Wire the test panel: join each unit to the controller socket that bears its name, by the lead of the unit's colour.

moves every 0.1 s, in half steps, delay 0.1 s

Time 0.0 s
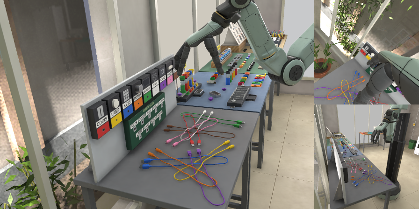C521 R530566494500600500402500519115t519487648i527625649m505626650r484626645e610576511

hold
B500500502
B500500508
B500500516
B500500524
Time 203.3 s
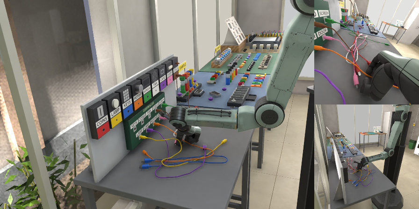C521 R517672561477594525573500568006t522538628i524574630m508552589r486549579e592611498

hold
hold
Rt500502500i500498500
Rt500505500i500495500
hold
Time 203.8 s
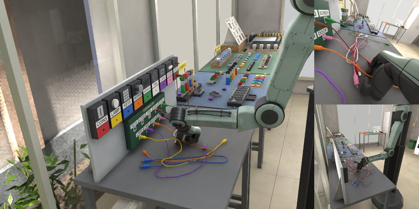C521 R517673561477594525573500568005t522539629i524574631m508552590r486548580e592611498

Ri501495500
Rt500503500i501495500
Ri501495500
Rt500503500i500495500
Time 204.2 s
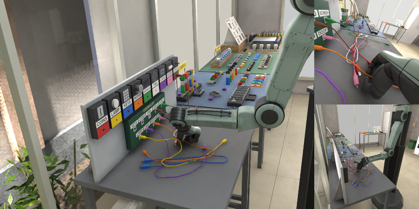C521 R517673561477594525573500568000t522543629i525567631m508552590r486548580e592611498

Rt500504500i500496500
Rt500504500i501495499
Rt500505499i501495498
Rt500502498i500498498
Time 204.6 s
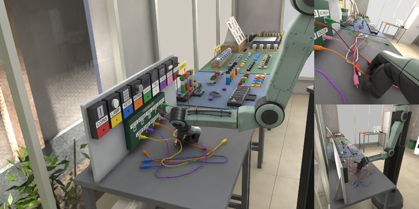C521 R517673561477594525573500568000t522545630i525564632m508552590r486548580e592611498

Rt500505497i500495497m500500498r500500498
Rt501508496i502492496m500499496r500500496
Rt501509496i502491496
Rm500500496r500500496
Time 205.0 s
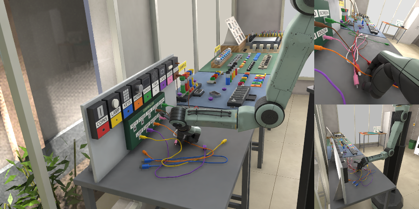C521 R517673561477594525573500568000t523546629i525563631m508552588r486548578e592611498

Rm500500496r500500497
Rm500500496r500500497
Rm500500496r500501497
Rm500500496r500501497
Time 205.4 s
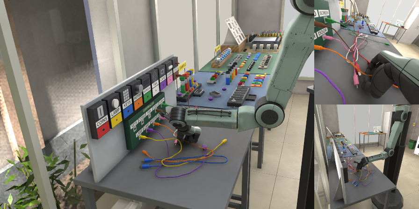C521 R517673561477594525573500568000t523546629i526563631m508551582r487549573e592611498

Rm500500496r500501497
Rm500501497r500501497
hold
R499492498m500502499r500501498
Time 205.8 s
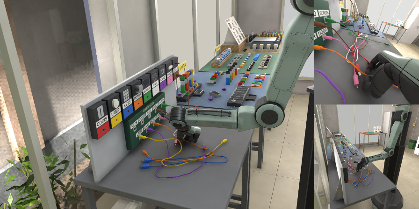C521 R517673561477594525573500568000t523546629i526563631m508552577r486550569e592611498

R496484495m500502499r500502499
R490474490500502500500r500501499
R483466486
R470468476500502500500
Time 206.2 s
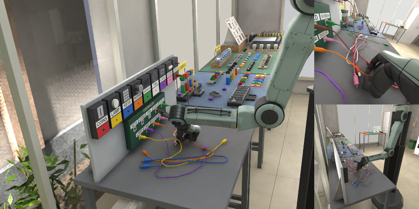C521 R515668560477594525574500568000t523546629i526563631m508554576r486552567e591610498

R459478469500504500500
R452486467500506500500
R451492468500506500500
R455500477501506502500
